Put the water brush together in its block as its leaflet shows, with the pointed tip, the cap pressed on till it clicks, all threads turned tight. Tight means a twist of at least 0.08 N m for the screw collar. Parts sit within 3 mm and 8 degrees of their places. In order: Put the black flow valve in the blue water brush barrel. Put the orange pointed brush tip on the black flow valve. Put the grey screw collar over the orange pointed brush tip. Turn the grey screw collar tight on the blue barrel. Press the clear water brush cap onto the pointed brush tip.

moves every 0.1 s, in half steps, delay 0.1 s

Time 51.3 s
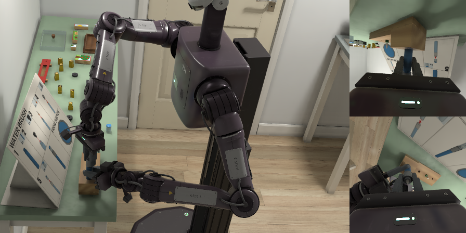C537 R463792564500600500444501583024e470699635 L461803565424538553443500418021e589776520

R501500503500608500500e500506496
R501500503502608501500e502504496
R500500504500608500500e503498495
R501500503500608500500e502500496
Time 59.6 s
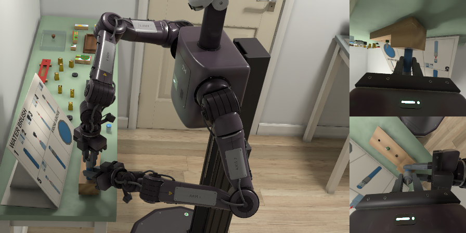C537 R463793564500600500577500436024e470700634 L461803565425538554442500419021e588776520

R501498503500522500500
R501500503500514500500
R502500501500510500500
R502500501500508500500
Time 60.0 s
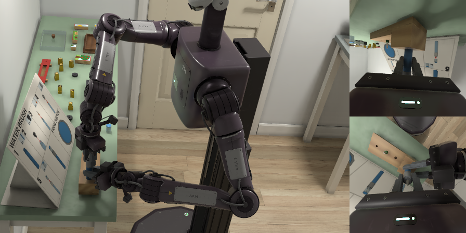C537 R463793564500600501567500426024e470701634 L461803565425538554442500419021e588776520

hold
hold
R501500503499502502514 L501498503500498500521
hold
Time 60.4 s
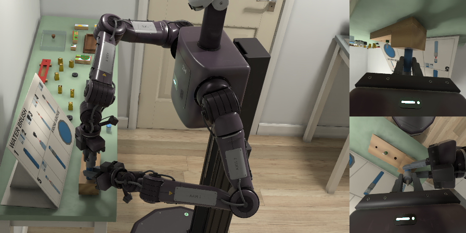C537 R463793564500600501565501424024e470701634 L461803565425538554442500419021e588776520

hold
hold
hold
hold
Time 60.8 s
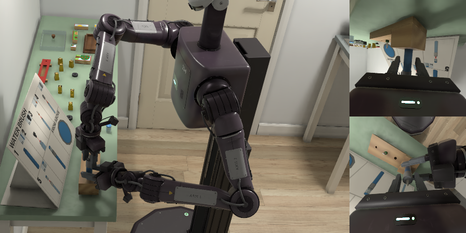C537 R463793564500600501565501424038e470701634 L461803565424538553443500418042e589776520

R503488504 L511498497
R503470504 L524496488
R503446504e510460503 L541494476
R504422505e518440505 L558490462
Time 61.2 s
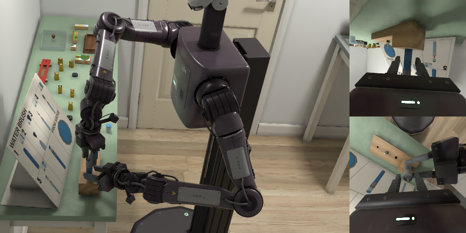C537 R463787564499600500565501424038e471696635 L466802562424538553443500418042e594772519

R506430528500498500500e511438526 L564484459
R508468567500494500500e492454559 L560480463
R509504595500492500500e478478581 L547476470
R509522604499492497500e475498584 L536478478
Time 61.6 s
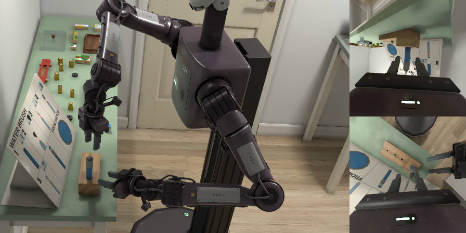C537 R464778573499600500567501426038e471687642 L478799554424538553443500418042e604764517

R510528602499492497500e479504584 L529482483
R511528600500492500500 L523486487
R515528598500490500500 L514492491
R514528599503490499500 L506496497
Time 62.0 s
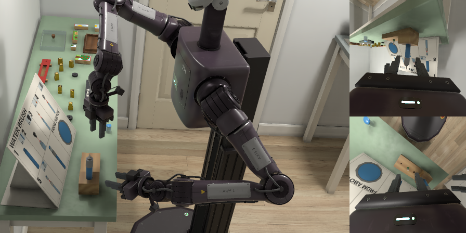C537 R467785599500600500572500431038e466687668 L484795550424538553443500418042e611758518

R511528600502492501500
R510528602500492500500
R513528601500492500500
R513528601500492500500
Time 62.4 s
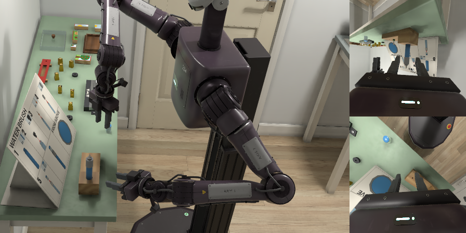C537 R469791618499600500576500435038e466690683 L484795549424538553443500418042e611758518

R512528599501492498500
R512528594501492498500
R510534582502492501500
R507542565502494501500
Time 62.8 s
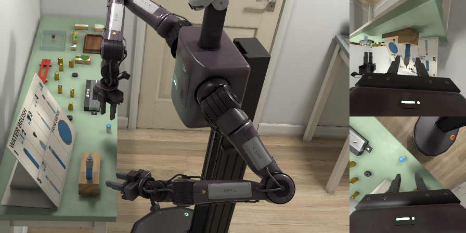C537 R471798639500600500580500440038e472695704 L484795550424538553443500418042e611758518

R507546544500496500500e514542539
R503544524e504542522
R501538512e497536505
R501528503e495528497
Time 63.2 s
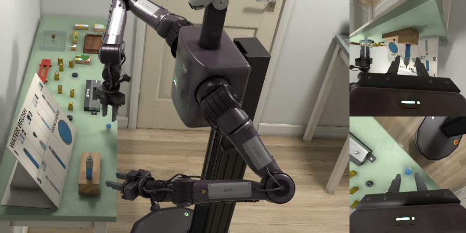C537 R472809648500600500582500442038e475706713 L483795550424538553443500418042e611758518

R502516501e496518498
Re498508499
R502500501
hold
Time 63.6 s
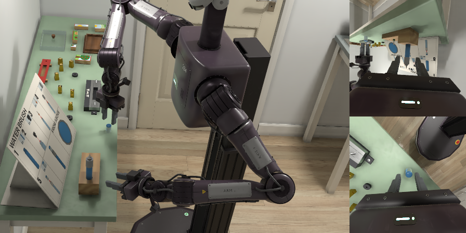C537 R472811648500600500582500442038e475708713 L484795550424538553443500418042e611758518

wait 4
R503498499
L503500499
hold
hold
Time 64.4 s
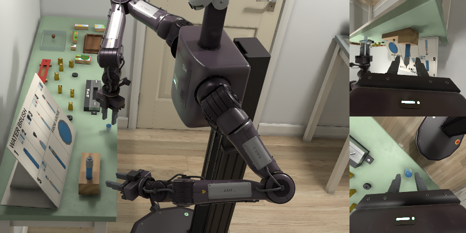C537 R472811647500600500582500442038e475708713 L484795549424538553443500418042e611758518

hold
R502514496
R501528494
R500534496e488524485
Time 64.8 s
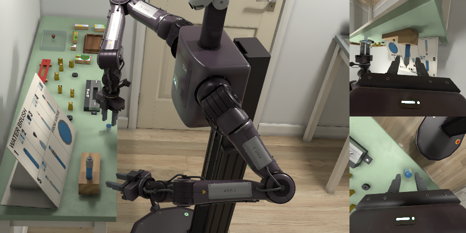C537 R472814647500600500582500442038e473710711 L484795549424538553443500418042e611758518

R501532498e494534495
R502526501
R501518503
R502508501
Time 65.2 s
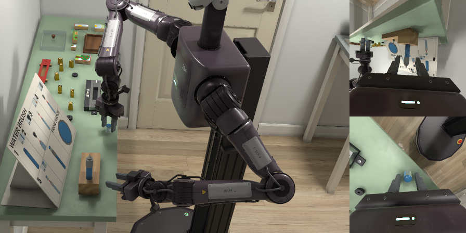C537 R472820646500600500582500442038e472715711 L484795549424538553443500418042e611758518

hold
hold
R502498501500500500462
hold
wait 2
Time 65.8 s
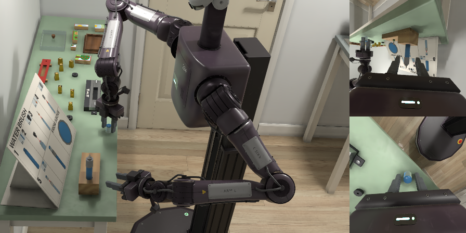C537 R472820646500600500582500442037e472715711 L484795549424538553443500418042e611758518

hold
hold
hold
hold
R502488501
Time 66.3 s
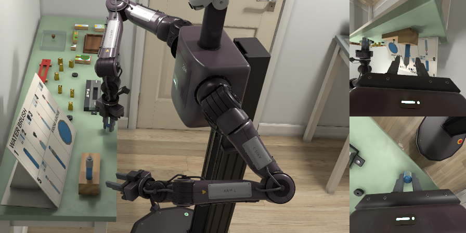C537 R472820646500600500582500442020e472715711 L484795549424538553443500418042e611758518

R502472501
R502450501 L502498501
R502434496
R499426475
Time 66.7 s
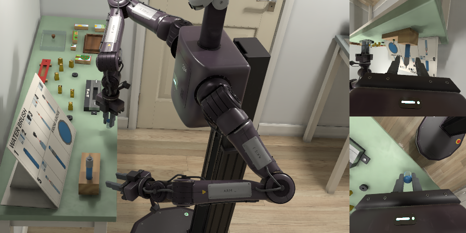C537 R472810646500600500582500442020e474711713 L484795549424538553443500418042e611758518

R496426451
R492436428e467446429
R492446415e466438413
R492448410e473450409
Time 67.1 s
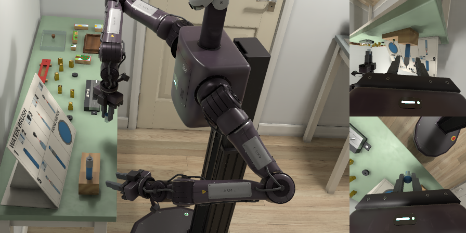C537 R470797634500600500582500442020e470703704 L483795549424538553443500418042e611758518

R494450411e483446415
R493450413e491450417
R492450415e494466420
R492450415e498472420
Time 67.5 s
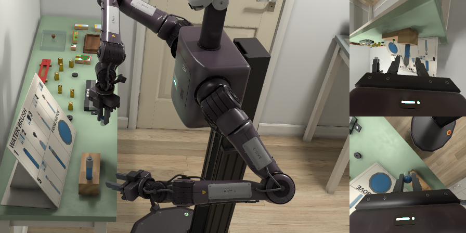C537 R468786613500600501582500442020e466691684 L484795549424538553443500418042e611758518

R490452414e511458418
R490456411e517462414
R492462410e515480415
R492476410e513494414
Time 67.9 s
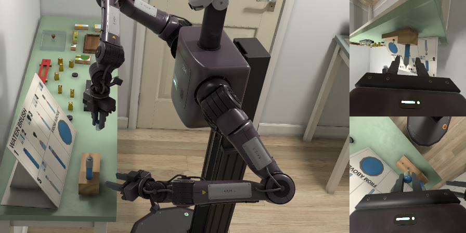C537 R466776593500600501582500442020e468683666 L484795549424538553443500418042e611758518

R491490412e516502413
R491498421
R492504433
R494506445
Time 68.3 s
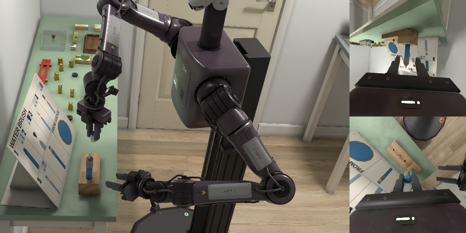C537 R464774572500600501582500442020e472684644 L484795549424538553443500418042e611758518

R497504458
R498502470
R499502479
hold
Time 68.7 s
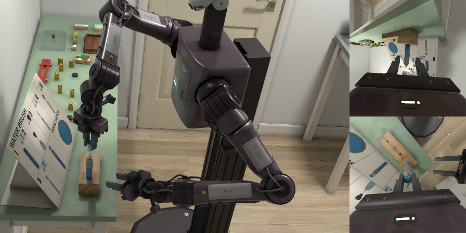C537 R463775564500600500582500442020e474686636 L484795549424538553443500418042e611758518

R502498501
hold
hold
hold
hold
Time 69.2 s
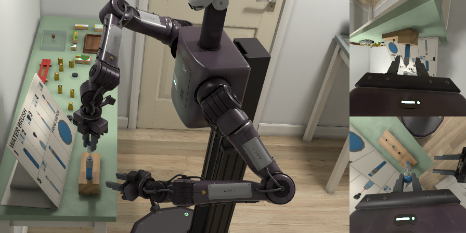C537 R463775564500600500582500442020e475686636 L484795549424538553443500418042e611758518

hold
hold
hold
R502498505
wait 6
R501512503
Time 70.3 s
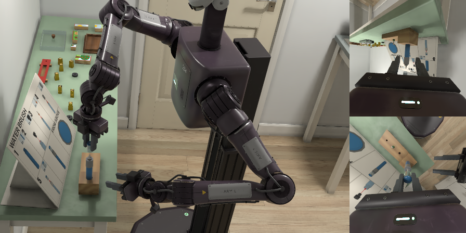C537 R463775564500600500582500442020e474686636 L484795549424538553443500418042e611758518

R501522503
R501526503
R501524503
R501520503
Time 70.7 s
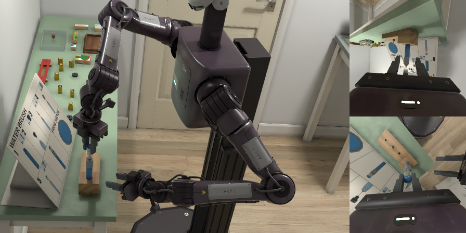C537 R463779564500600500582500442020e474688635 L484795549424538553443500418042e611758518

R501514503
R501512503
R501510503
hold
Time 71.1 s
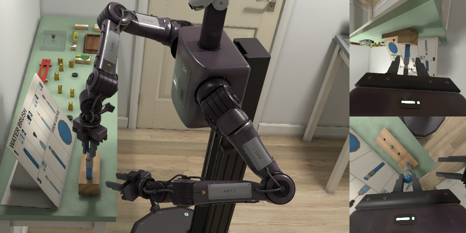C537 R462783564500600500582500442020e473691635 L484795549424538553443500418042e611758518

hold
hold
R504504502
R503508504
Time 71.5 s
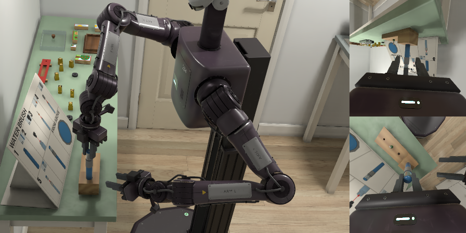C537 R462784564500600500582500442020e473691635 L484795549424538553443500418042e611758518

R503510504
R503514504
R501514503
R501512503
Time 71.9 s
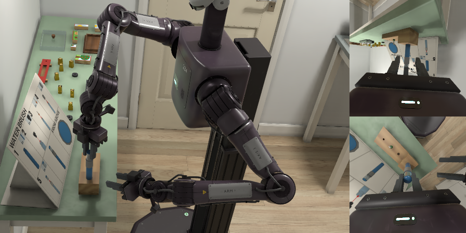C537 R463785564500600500582500442020e473692635 L484795549424538553443500418042e611758518

R501506503e505496496
R501498503e505492498
R503492504
R503486504
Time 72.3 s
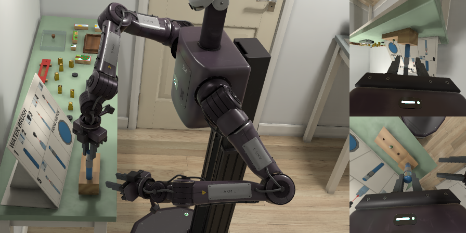C537 R463784564500600500582500442020e473690635 L483795549424538553443500418042e611758518

R502488505
hold
hold
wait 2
R501502503
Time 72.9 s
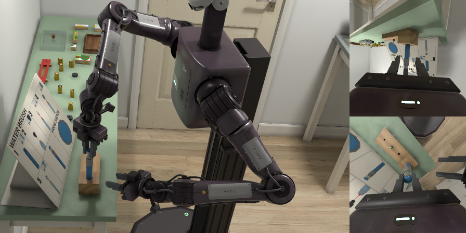C537 R463783564500600500582500442020e473690635 L484795549424538553443500418042e611758518

R501506503
R501508503
R501506503500500500525
hold
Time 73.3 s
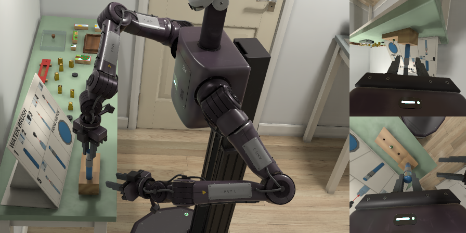C537 R463784564500600500582500442020e473690635 L484795549424538553443500418042e611758518

hold
R503500504
hold
hold
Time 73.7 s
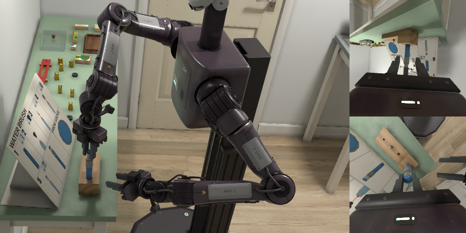C537 R463785564500600500582500442036e473691635 L484795549424538553443500418042e611758518

hold
hold
R501496503
R501482503
R501462503
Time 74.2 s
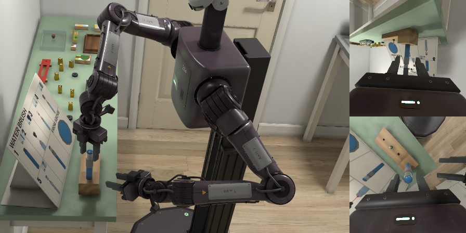C537 R463784564500600500582500442045e473691635 L484795549424538553443500418042e611758518

R503438504
R505420507e518456509
R514420525e521440524
R522432545e514444543
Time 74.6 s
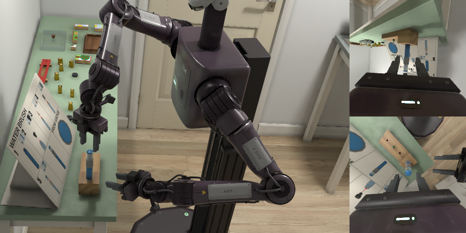C537 R463772564500600500582500442045e475684637 L484795549424538553443500418042e611758518

R525450556
R525466556500500500500
R522478549
R518482539e506478532
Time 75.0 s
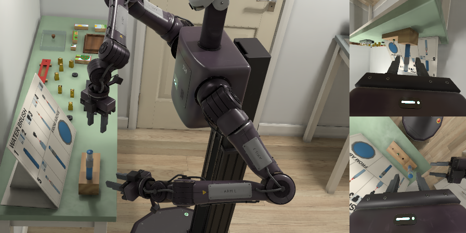C537 R468760576500600500582500442045e476674651 L484795549424538553443500418042e611758518

R515486528e514476521
R510490521e511482514
R505494512
hold
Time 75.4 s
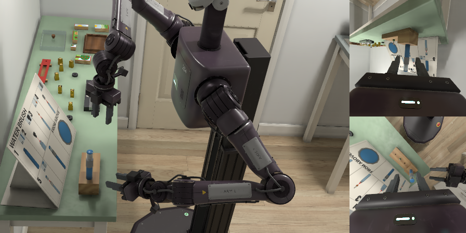C537 R471757581500600500582500443045e478670655 L484795549424538553443500418042e611758518

hold
hold
hold
hold
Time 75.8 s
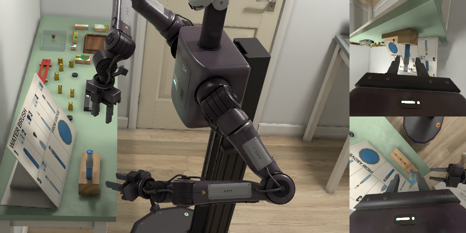C537 R470757582500600500582500442045e478669655 L483795549424538553443500418042e611758518

hold
hold
hold
hold
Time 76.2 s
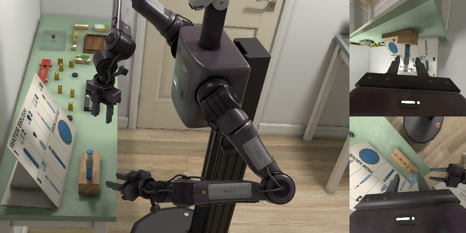C537 R471757582500600500582500442045e478669655 L484795549424538553443500418042e611758518

hold
hold
hold
hold
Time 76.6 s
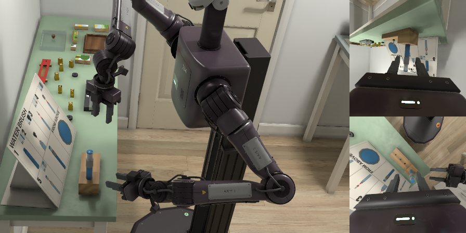C537 R471757582500600500582500442045e478669655 L484795549424538553443500418042e611758518

done
